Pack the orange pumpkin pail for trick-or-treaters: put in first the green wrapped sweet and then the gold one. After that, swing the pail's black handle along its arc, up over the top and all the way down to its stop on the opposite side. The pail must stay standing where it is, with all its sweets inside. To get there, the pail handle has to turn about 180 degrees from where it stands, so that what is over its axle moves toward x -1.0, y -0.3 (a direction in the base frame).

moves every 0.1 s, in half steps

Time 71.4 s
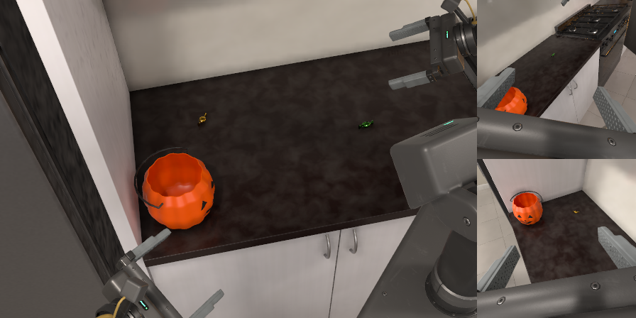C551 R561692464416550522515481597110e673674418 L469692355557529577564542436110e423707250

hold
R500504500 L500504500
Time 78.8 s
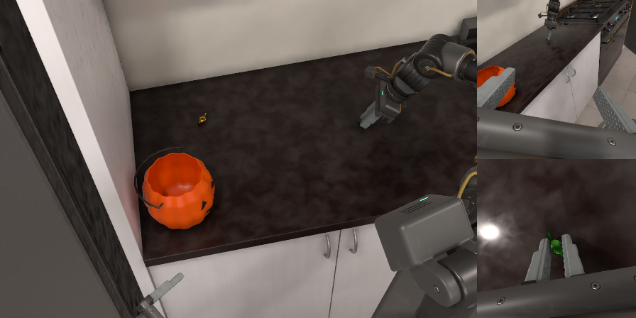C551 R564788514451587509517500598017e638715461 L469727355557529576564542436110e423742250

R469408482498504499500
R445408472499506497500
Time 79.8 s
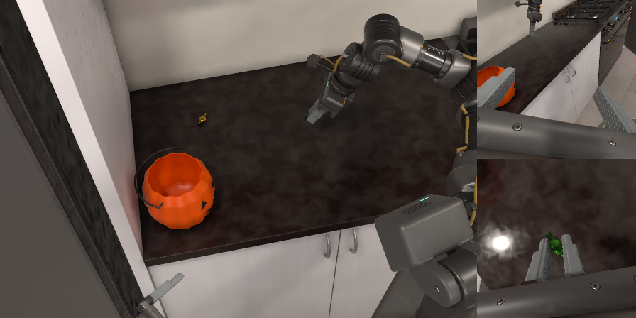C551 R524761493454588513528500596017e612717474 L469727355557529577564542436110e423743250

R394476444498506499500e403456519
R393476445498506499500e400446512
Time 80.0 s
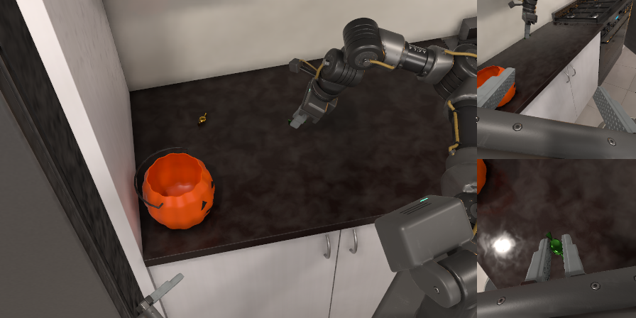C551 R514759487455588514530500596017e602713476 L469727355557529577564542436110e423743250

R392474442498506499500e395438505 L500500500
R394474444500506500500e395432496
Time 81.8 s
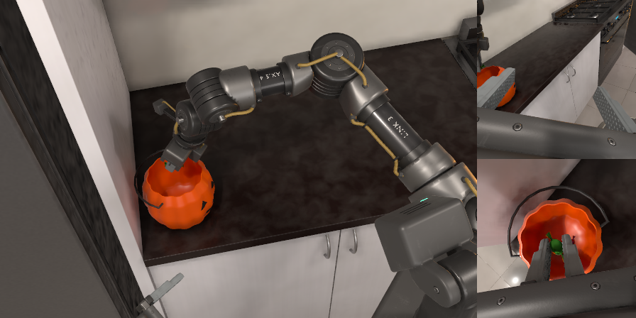C551 R445750451461590519544500590017e531683451 L469727355557529577564542436110e423743250

hold
R501524498495500492500
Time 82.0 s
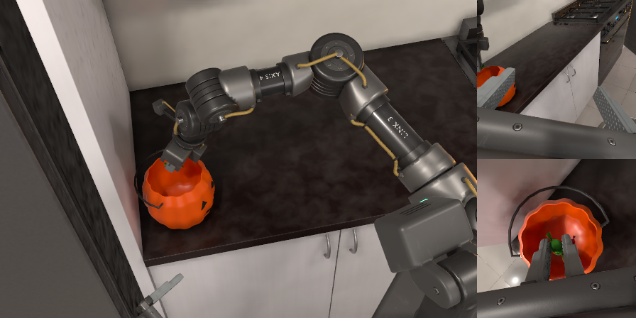C551 R445750451461590519544500590017e531683451 L469727355557529577564542436110e423743250

R503548499491500483500
R500574500488500474500
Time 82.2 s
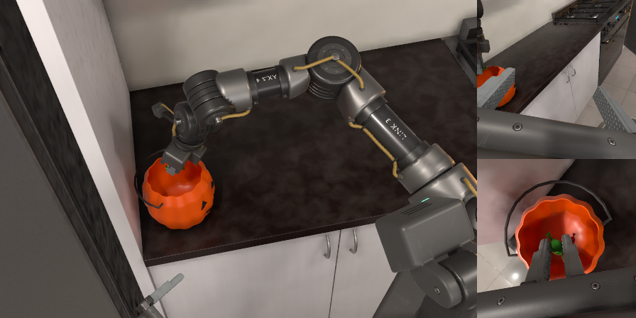C551 R445753451463591517544500590017e528685450 L469727355557529577564542436110e423743250

R498584499485500470500
R499586497486500468500
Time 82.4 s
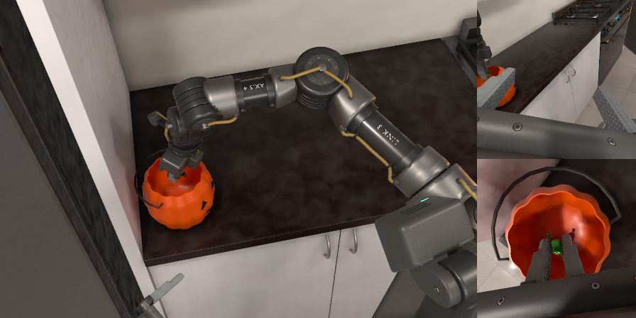C551 R445763451475596512544500590017e523689447 L469727355557529577564542436110e423743250

R501576498488500474500
R500558500493500484500
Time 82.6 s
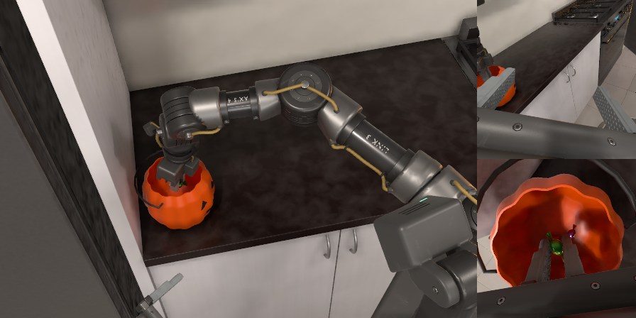C551 R445771451485599507544500590017e516694442 L469727355557529577564542436110e423743250

R500542500497500493515
R502522501
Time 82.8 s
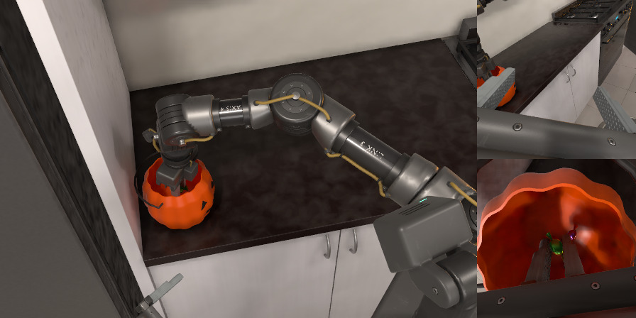C551 R445775451488599506544500590017e514697441 L469727355557529577564542436110e423743250

R500508500
hold
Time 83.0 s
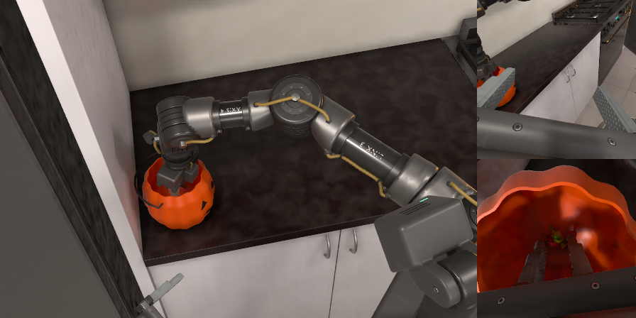C551 R445776451487599506544500590032e514698441 L469727355557529576564542436110e423743250

hold
hold
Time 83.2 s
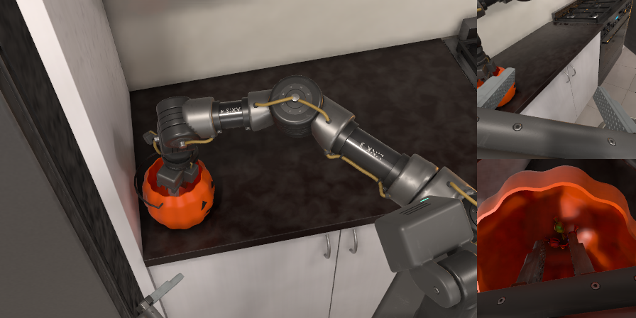C551 R445776451487599506544500590032e514698441 L469727355557529577564542436110e423743250

hold
R502500501
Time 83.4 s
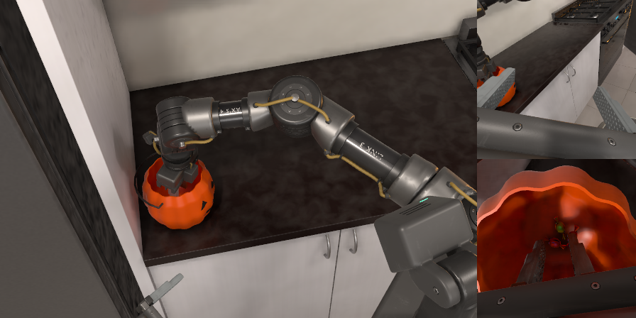C551 R445776451487599506544500590032e514698441 L469727355557529577564542436110e423743250

hold
hold
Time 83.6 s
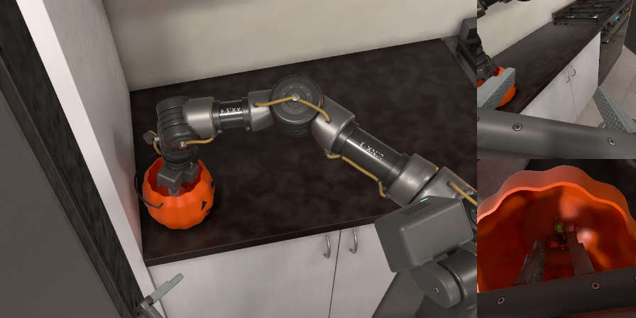C551 R445776451487599506544500590032e514698441 L469727355557529577564542436110e423743250

hold
hold
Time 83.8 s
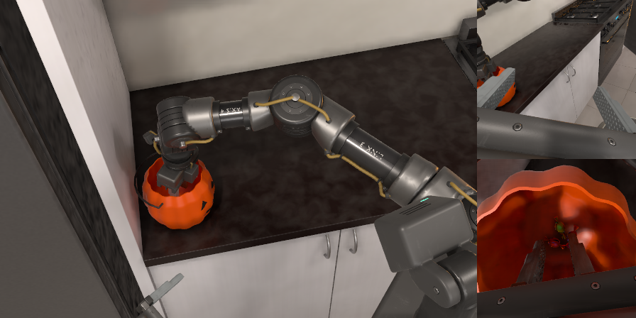C551 R445776451487599506544500590032e514698441 L469727355557529577564542436110e423743250

R503470499e507472497
R504438498501500503500e515444495
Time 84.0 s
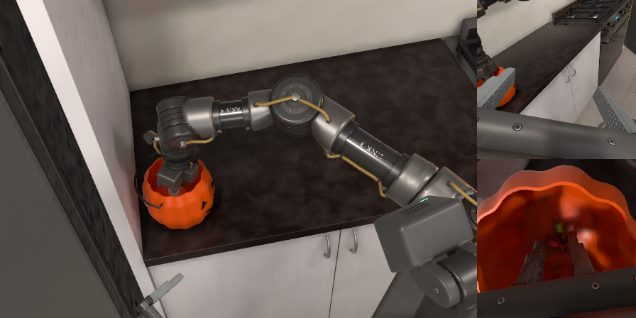C551 R445775451487599506544500590032e514697441 L469727355557529577564542436110e423743250

R504404500504502509500
R507390504508502514500
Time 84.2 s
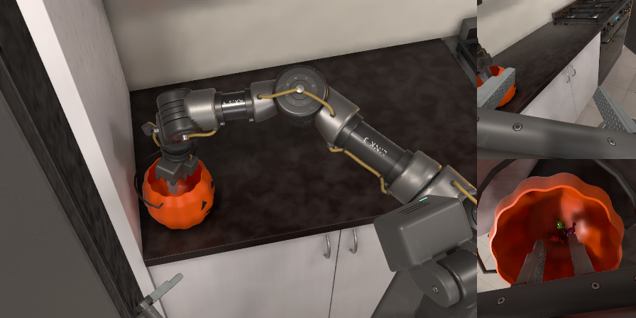C551 R445769451486599506544500590032e517690441 L469727355557529576564542436110e423743250

R512390526509500517500
R518404552509500517532
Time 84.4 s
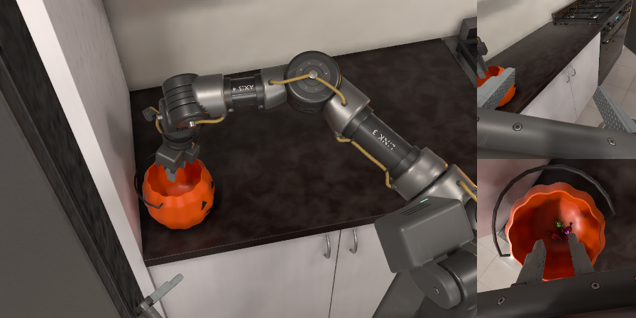C551 R446755452479597510544500590032e522683443 L469727355557529577564542436110e423743250

R522444583509500517500
R525480606509502520500
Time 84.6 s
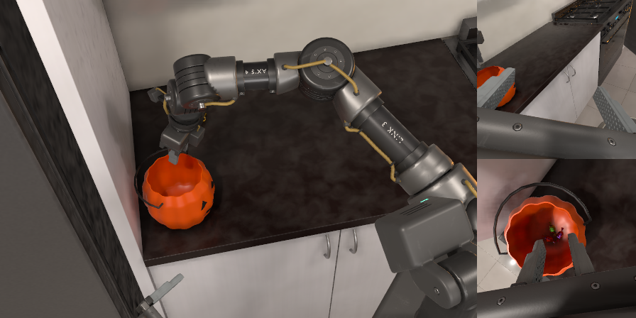C551 R448749457475596512544500590032e528679446 L469727355557529577564542436110e423743250

R528512617509502520500
R528528617509500517500
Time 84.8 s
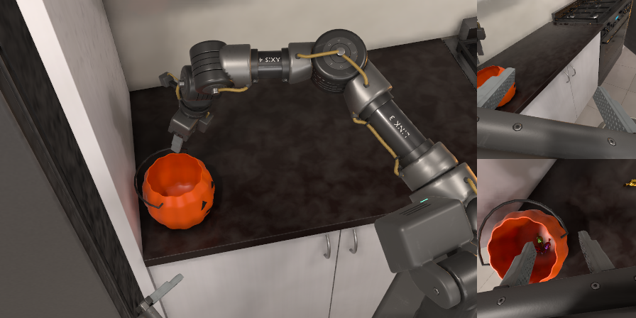C551 R451749471467593516545500589064e534681453 L469727355557529577564542436110e423743250

R527534614509500517500
R526534613510500518500
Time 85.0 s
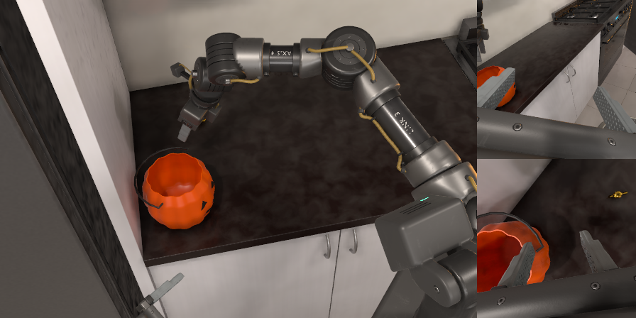C551 R453752483463591519545500589064e540685458 L469727355557529577564542436110e423743250

R526534613509502520500
R524534615509502520500e549538539
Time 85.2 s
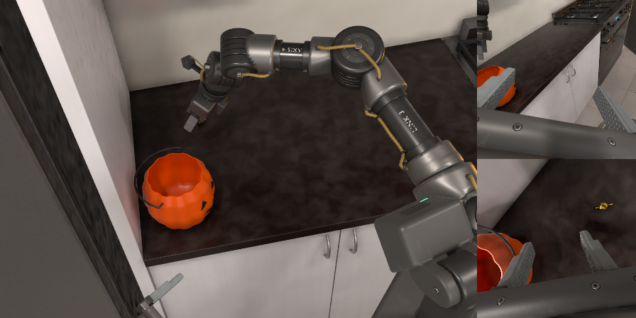C551 R456755494457588522545500589064e545689463 L469727355557529577564542436110e423743250

R526538613509500520500
R520544610510500518500
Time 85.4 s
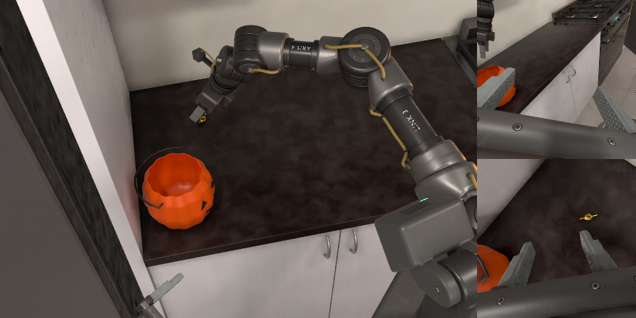C551 R458759505452584524545500589064e550693466 L469727355557529577564542436110e423743250

R511556598509500517500
R501566584509502517500
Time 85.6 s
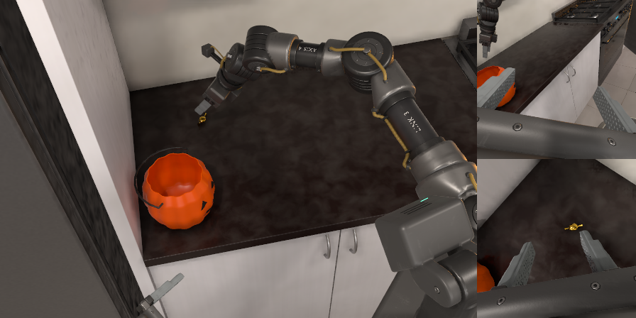C551 R460764515447581527545500589064e552699469 L469727355557529577564542436110e423743250

R491568558508500514500
R487558534505500510500
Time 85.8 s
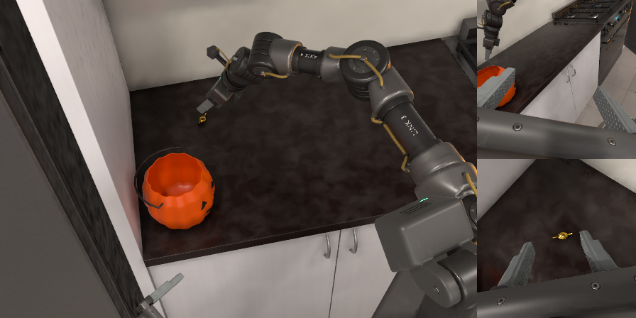C551 R460771522443577529546500589064e552705470 L469727355557529577564542436110e423743250

R488534512
hold
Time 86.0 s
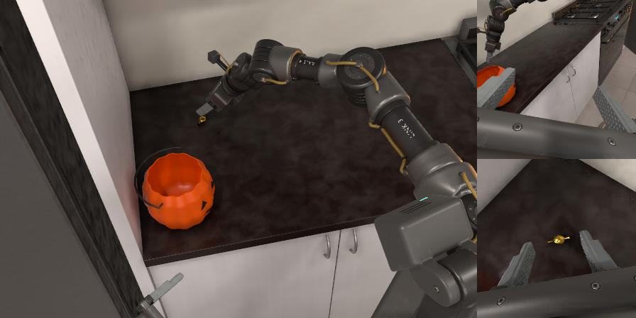C551 R458776524442576529546500589064e551709470 L469727355557529577564542436110e423743250

hold
hold
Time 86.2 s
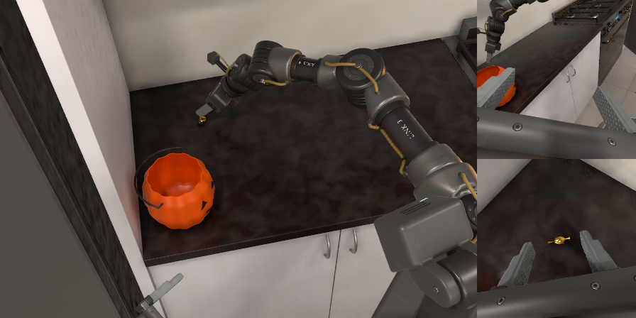C551 R458775524442576530546500589064e551709470 L469727355557529577564542436110e423743250

hold
R493516503
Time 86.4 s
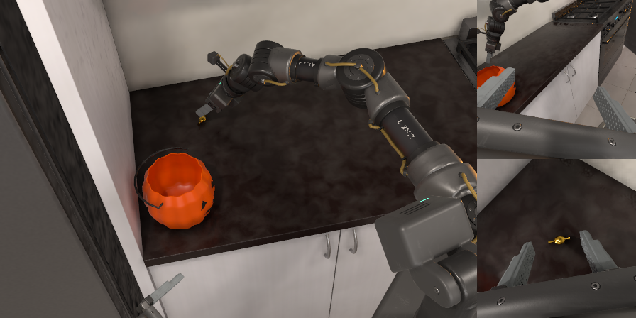C551 R458775524442576530546500589064e551709470 L469727355557529577564542436110e423743250

R488532504
R483548506
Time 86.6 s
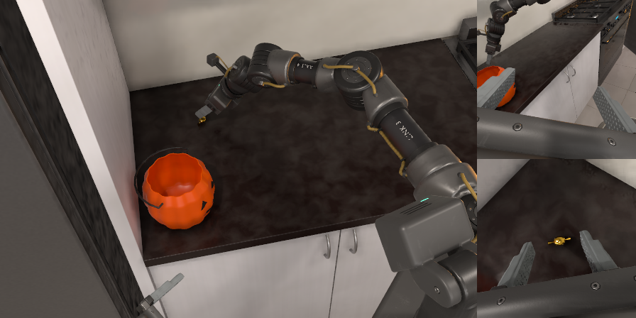C551 R457777524442576530545500589064e549711469 L469727355557529577564542436110e423743250

R480554509
R481554508
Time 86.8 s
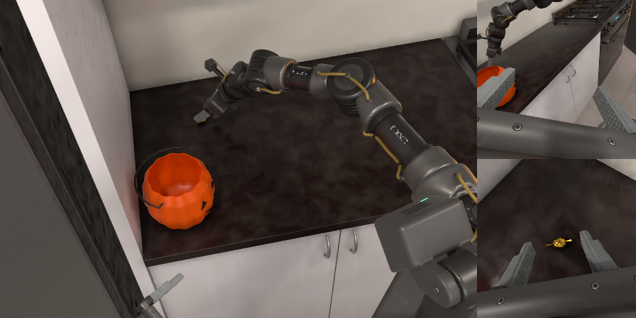C551 R455783525442576529545500589064e545715468 L469727355557529577564542436110e423743250

R484548507
R488536504
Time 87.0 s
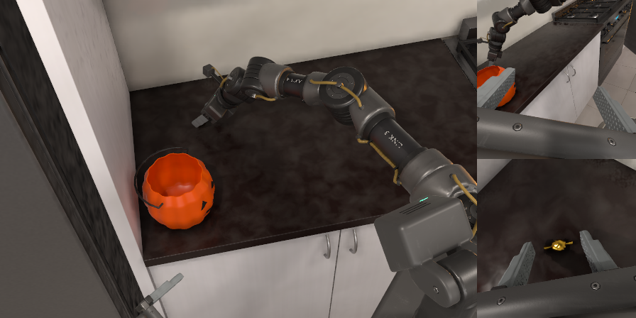C551 R453788526442576529545500589064e542719467 L469727355557529577564542436110e423743250

R491524504
R495512504502500501500
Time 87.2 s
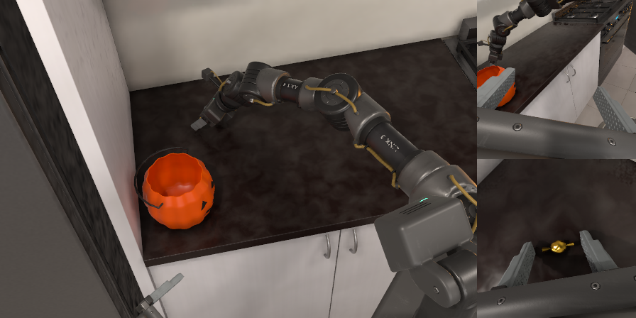C551 R452791526442576530546500589064e540722465 L469727355557529577564542436110e423743250

hold
hold
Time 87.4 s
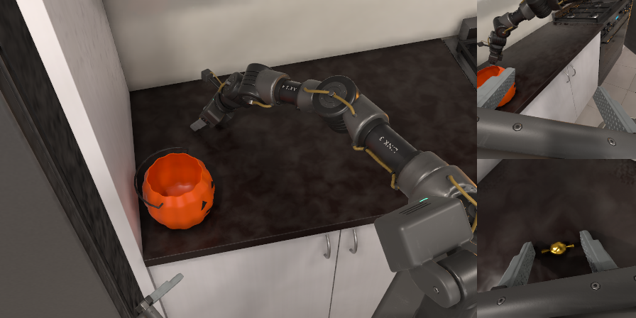C551 R452792526441575530545500589064e539722465 L469727355557529577564542436110e423743250

R503500499500500500496
hold
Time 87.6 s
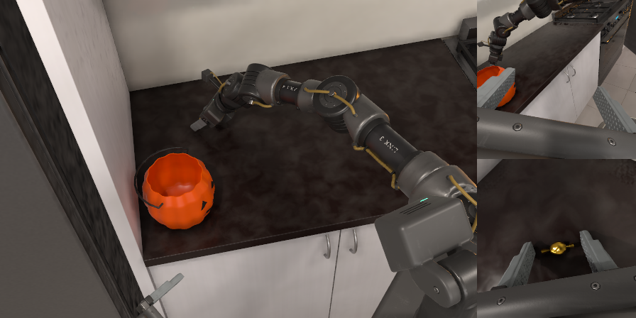C551 R452792526441575530545500589064e539722465 L469727355557529577564542436110e423743250

hold
R500500500500500500496
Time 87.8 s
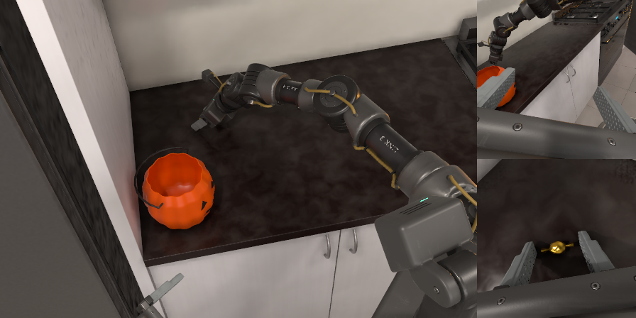C551 R452792526441575530545500589060e540722465 L469727355557529577564542436110e423743250

hold
R500500500500500500496
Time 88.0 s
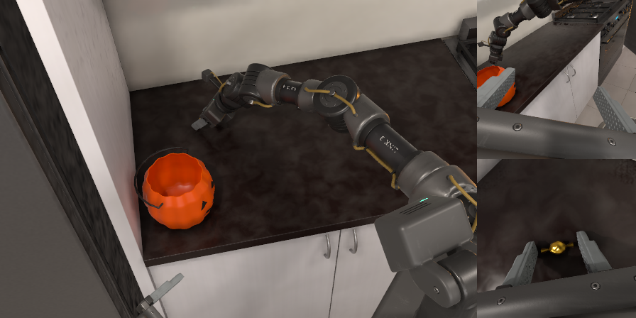C551 R452792526441575530545500589056e540722465 L469727355557529577564542436110e423743250

hold
R500498500500500500496
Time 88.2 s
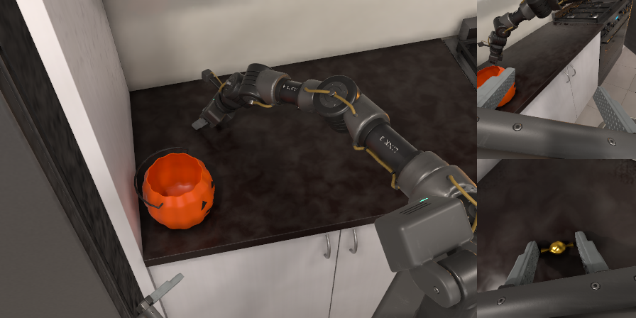C551 R452792526441575530545500589052e540722465 L469727355557529577564542436110e423743250

hold
R500500500500500500496
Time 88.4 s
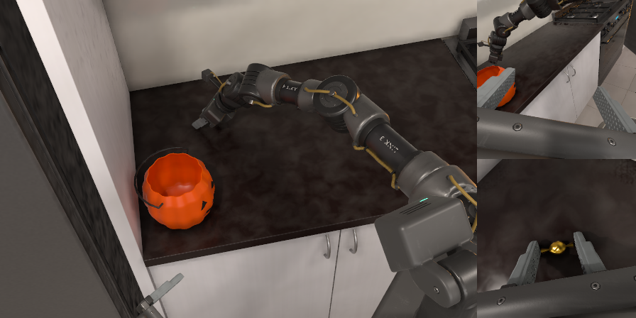C551 R452792526441575530545500589048e539722465 L469727355557529577564542436110e423743250

hold
R501500498500500500496
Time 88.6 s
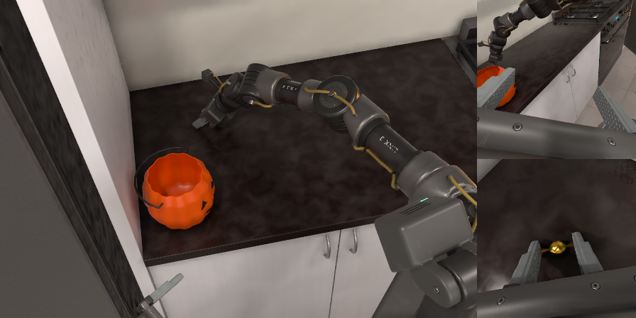C551 R452792526441575530545500589044e539723465 L469727355557529577564542436110e423743250

hold
R500498500500500500496
